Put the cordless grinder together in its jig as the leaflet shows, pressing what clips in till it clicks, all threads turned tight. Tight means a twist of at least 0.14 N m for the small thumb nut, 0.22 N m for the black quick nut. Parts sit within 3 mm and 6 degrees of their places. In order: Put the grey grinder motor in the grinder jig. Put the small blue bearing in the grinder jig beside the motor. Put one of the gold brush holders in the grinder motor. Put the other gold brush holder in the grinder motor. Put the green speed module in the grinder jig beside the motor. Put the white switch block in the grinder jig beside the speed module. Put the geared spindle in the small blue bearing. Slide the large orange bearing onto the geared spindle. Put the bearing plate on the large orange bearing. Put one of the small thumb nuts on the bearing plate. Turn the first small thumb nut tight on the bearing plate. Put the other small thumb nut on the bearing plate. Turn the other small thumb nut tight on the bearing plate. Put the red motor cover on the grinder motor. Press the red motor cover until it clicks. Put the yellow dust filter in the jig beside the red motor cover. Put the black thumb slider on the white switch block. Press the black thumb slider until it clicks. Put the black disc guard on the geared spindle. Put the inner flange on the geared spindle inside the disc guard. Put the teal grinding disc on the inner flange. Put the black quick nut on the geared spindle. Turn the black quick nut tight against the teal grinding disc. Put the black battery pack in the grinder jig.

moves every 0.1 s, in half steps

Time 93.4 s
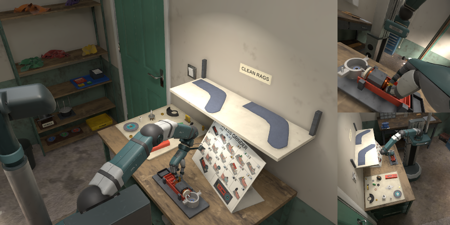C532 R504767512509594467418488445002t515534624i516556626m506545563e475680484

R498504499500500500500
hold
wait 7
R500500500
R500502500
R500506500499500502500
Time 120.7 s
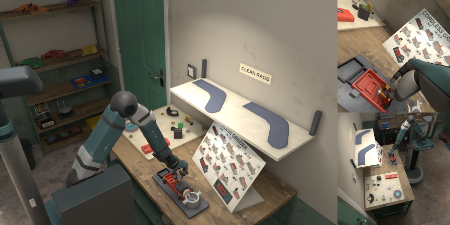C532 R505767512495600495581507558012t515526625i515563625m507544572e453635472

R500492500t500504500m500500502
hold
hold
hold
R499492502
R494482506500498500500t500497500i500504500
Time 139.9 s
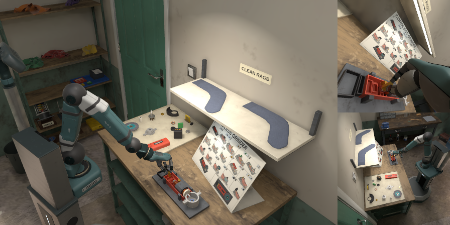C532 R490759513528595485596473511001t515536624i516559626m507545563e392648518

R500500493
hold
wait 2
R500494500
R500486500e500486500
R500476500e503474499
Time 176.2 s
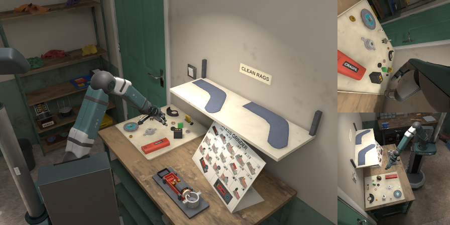C532 R486738594558581505491500600015t515525625i515568625m506544574e427633510

R500542500e500544500
R500542500e500542500
R500540500e500542500
R500542500e500544500
R500542500e498544499
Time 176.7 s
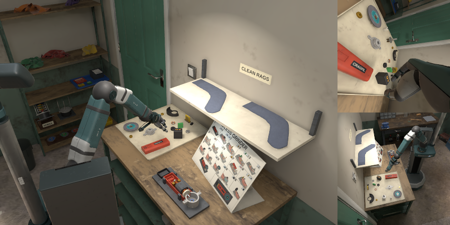C532 R486750594558581505491500600015t515525625i515568625m506544574e427644510

R500544500e500546500
R500546500e502546501
R500546500e500544500
R500546500e500544500
R500544500e500544500
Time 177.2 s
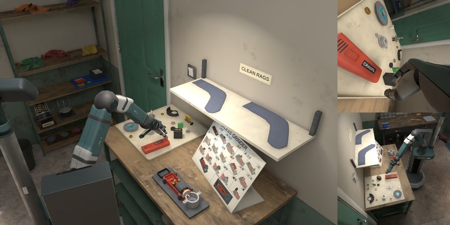C532 R486762594559581505491500600015t515525625i515568625m506544574e427655510

R500538500e498542499
R500530500e496538495
R500520500e496528495
R500510500
hold
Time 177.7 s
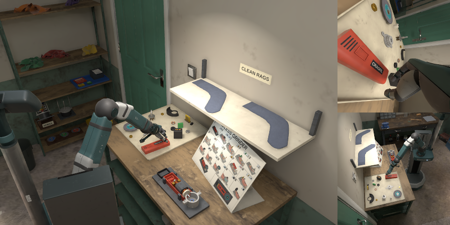C532 R486769594559581505491500600015t515525625i515568625m506544574e426663509

hold
hold
hold
R499494502
R501484505
R508466521
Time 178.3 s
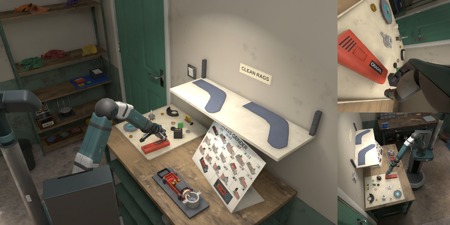C532 R486767595558581505491500600015t515525625i515568625m506544574e426663509

R517458541500498500500
R529468567
R539484589500498500500
R545496602500498500500
R546500605
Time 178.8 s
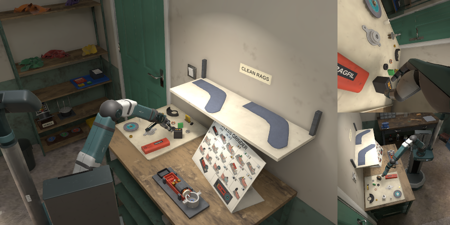C532 R494761612558581506490500599015t515525625i515568625m506544574e430670517

R544500604501498498500
R544502604501498498500
R543504606501498498500
R542506600501498498500
R532518578
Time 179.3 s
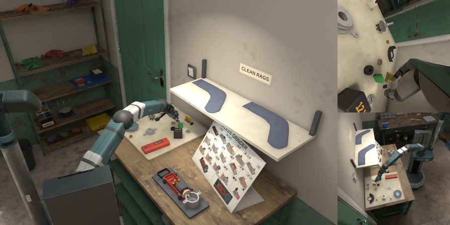C532 R506761638558581506488501599015t515525625i515568625m506544574e438695533

R520532552
R508530526
R503522511
hold
R500504500
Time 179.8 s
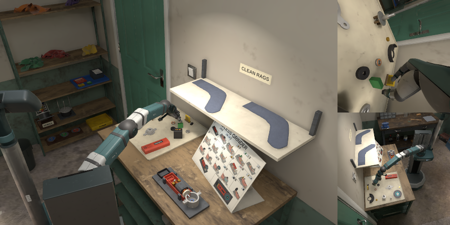C532 R509767645558581507487500599015t515525625i515568625m506544574e441710538

R498502499500500500500
hold
hold
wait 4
R500504500
R501510498
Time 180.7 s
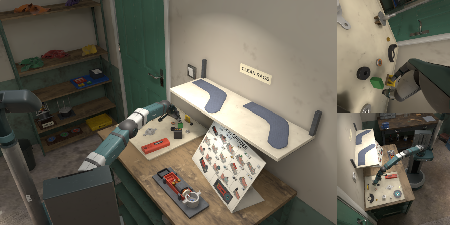C532 R509768645558581507487500599015t515525625i515568625m506544574e441710538

R501522498
R503530499502502501500
R500534500
R500530500
R500522500
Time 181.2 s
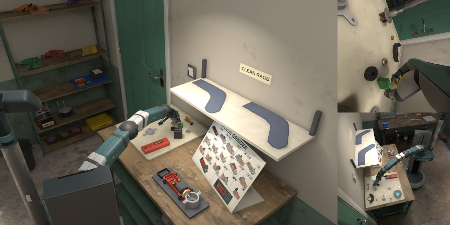C532 R509775645558581507488499599015t515525625i515568625m506544574e441712538

R500512500
R500504500
hold
R500500500t500507500i500495500
hold
Rt500507500i500495500
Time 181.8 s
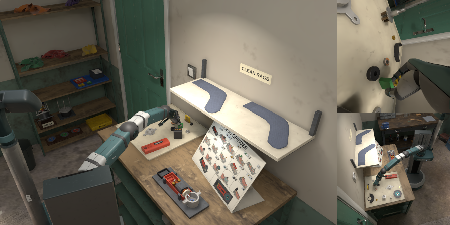C532 R509776645558581507488499599009t515530625i515564626m506544574e441713538

Rt500506500i500495500
Rt500505500i500495500
Rt500505500i500494500
Rt500503499i500497499
Rt501507497i501494497m500500498
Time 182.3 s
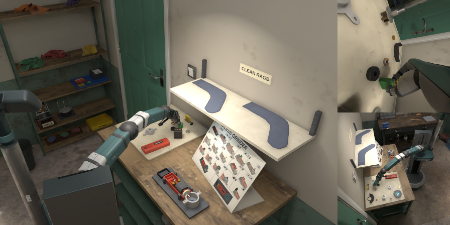C532 R509776645558581508488499599002t515535625i515560626m506544574e441713538

Rt501511496i502490496m500500497
hold
Rm500500497
Rm500500497
R500498500m500500497
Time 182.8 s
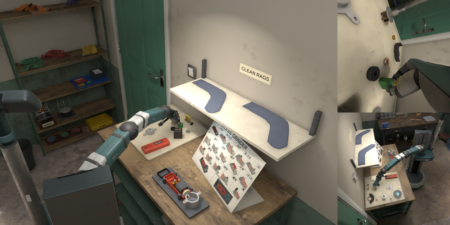C532 R509776645558581507488499599001t515535624i516560625m506544570e441713538

R500492500m500500497
R498482499
R489462495500498500500m500500497
R473446491
R445446478500494500500m500500497
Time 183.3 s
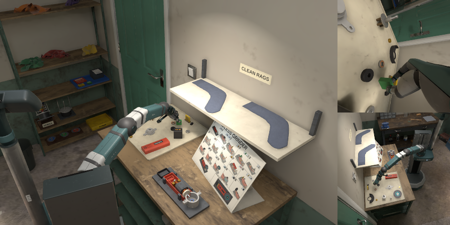C532 R506768644558581508487499599001t515535624i516560625m506544566e440706537

R419458467500492500500
R400468460500490500500m500501497
R394472459500488500500
R394474459497488501500
R394474459497488501500
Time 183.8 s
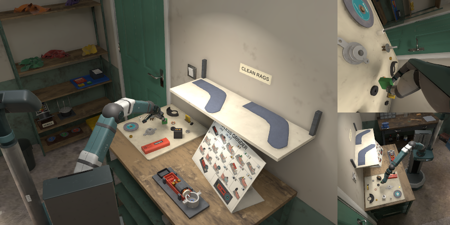C532 R480760634557581514477499597002t515535624i516560625m506545563e428680528

R393476461499488502500
R393476461499488502500
R393474461499486502500
R395474462497486501500
R395476462498484499500
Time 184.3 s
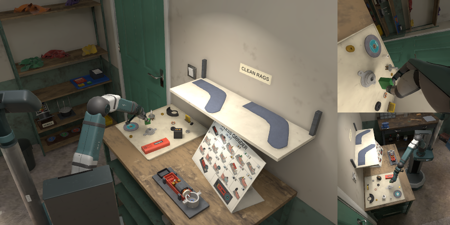C532 R456754625555581520467499594002t515535624i516560625m506545563e415665517

R393476461498484499500
R393474461499484502500
R391474460499484502500
R391474460499482502500
R393474461498480499500
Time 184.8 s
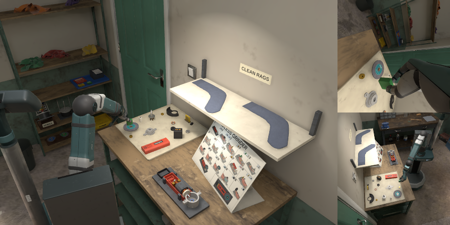C532 R427747614551581529452499588002t515535624i516560625m506545563e405655504

R393474461498480499500
R392476462499480502500
R390474461499480502500t502510497
R393474461499478502500
R399476462500480500500
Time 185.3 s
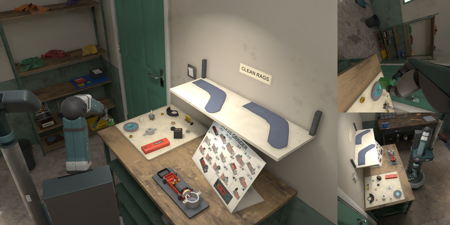C532 R400740605546581538437500578002t516535624i516560625m506545563e399650491

R411480469499482502500
R437486480499486502500
R462492489
R483496494
hold
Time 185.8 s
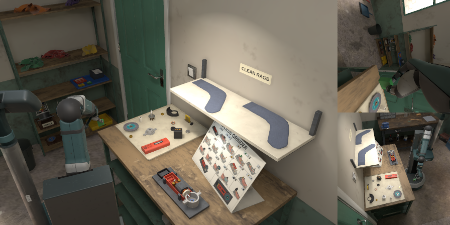C532 R389738601542581541431499572002t516535624i516560625m506545563e397648485

R497500501
hold
hold
hold
B500500505
B500500518
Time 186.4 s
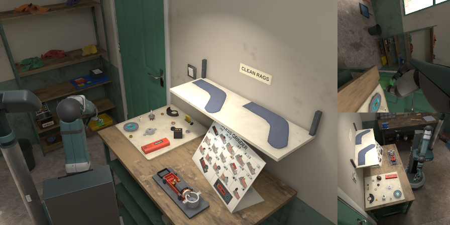C532 R387738601542581541430499572002t516535624i516560625m506545563e397648485

B500500537
R498500499 B500500554
R498500499501498498500 B500500563
R498500499 B500500565
B500500558
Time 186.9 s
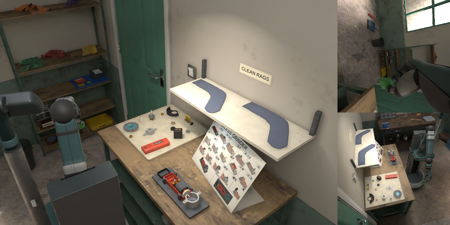C532 R358738595533581549417500556002t516535624i516560625m506545563e391648483

B500500545
B500500526
R502500501 B498500508
R503500502 B492500499
B484500498
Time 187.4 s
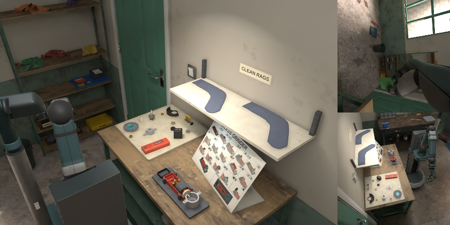C532 R351738590530581551414500551002t516535624i516560625m506545563e389648481

B474500499
R501498498499500502500 B465500500
R501498498 B457500500
B450500501
R501498498500500500500 B443500501
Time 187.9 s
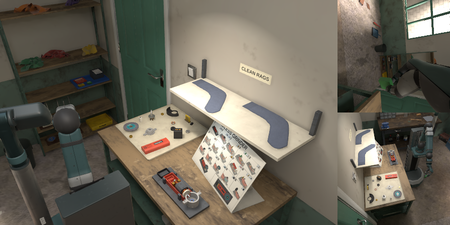C532 R362738573530581551414500551002t516535624i516560625m506545563e399648466

B437500501
R501498498 B433500500
B430500500
B427500500
B425500501
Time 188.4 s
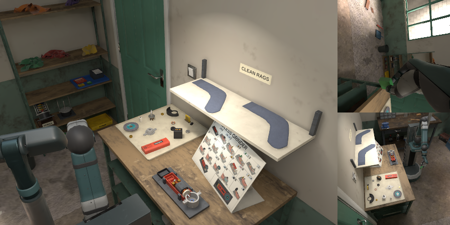C532 R383738544530581551414500551002t516535624i516560625m506545563e419648438

B425500501
B426500501
B427500500
B431500500
B435500500
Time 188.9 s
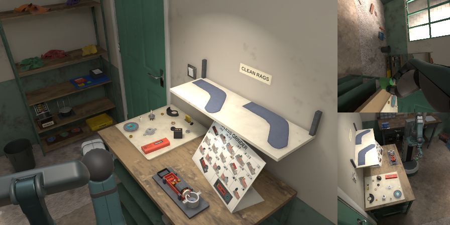C532 R404738514530581551414500551002t516535624i516560625m506545563e441648408

B441500501
B447500501
B454500501
B462500500
B470500500
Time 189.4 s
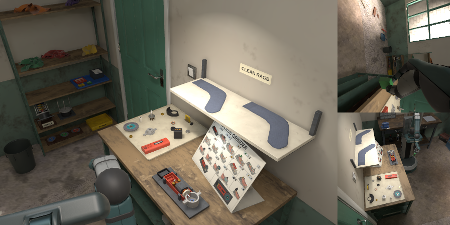C532 R418738494529581551414500551002t516535624i516560625m506545563e456648386

B479500500
B488500500
B496500498
B500500492
B501500483
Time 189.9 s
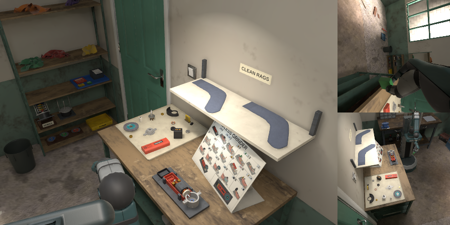C532 R421738491530581550414500552002t516535624i516560625m506545563e459648382

B500500472
R503500499 B500500462
B500500453
R502500501 B500500445
B500500437
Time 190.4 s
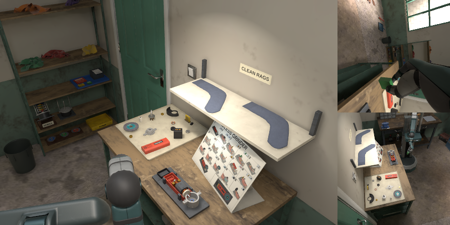C532 R444738498538581545424500565002t516535624i516560625m506545563e464648383

B500500431
B500500425
R502500501 B500500421
B500500416
B500500414
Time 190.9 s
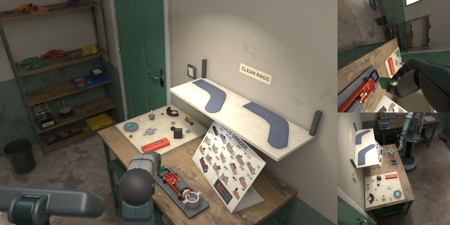C532 R486738501549581533444500583002t516535624i516560625m506545563e472648385

B500500414
B500500414
B500500415
B500500416
B500500420
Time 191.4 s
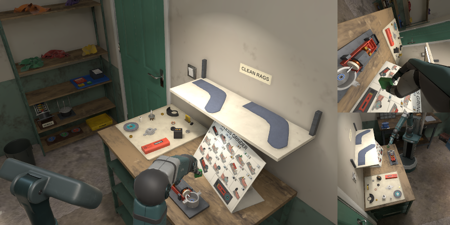C532 R530738491556581517472500596002t516535624i516560625m506545563e483648385

B500500425
B500500431
B500500438
B500500446
B500500454
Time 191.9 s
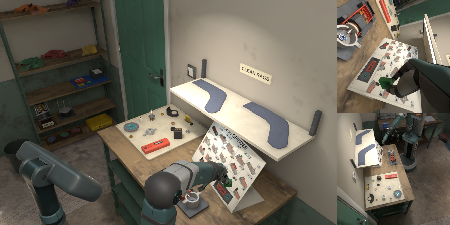C532 R557738476559581505492500600002t516535624i516560625m506545563e490648382

R498500499 B500500463
B500500473
B500500483
R499498502
hold
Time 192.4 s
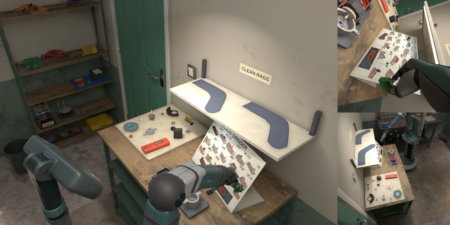C532 R568738469559581500501500600002t516535624i516560625m506545563e493648380

hold
hold
hold
R493502503500498500500
R485504510500496500500
R465508523500492500500
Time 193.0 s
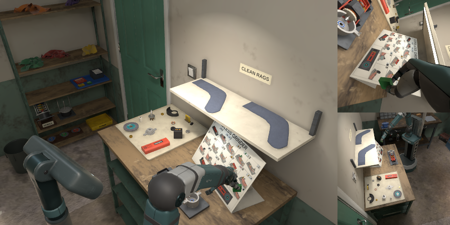C532 R566738470559581501499500600002t516535624i516560625m506545563e492648380

R443514536500486500500
R424520548500480500500
R415522556500478500500
R411522558502478501500
R410522560502478501500
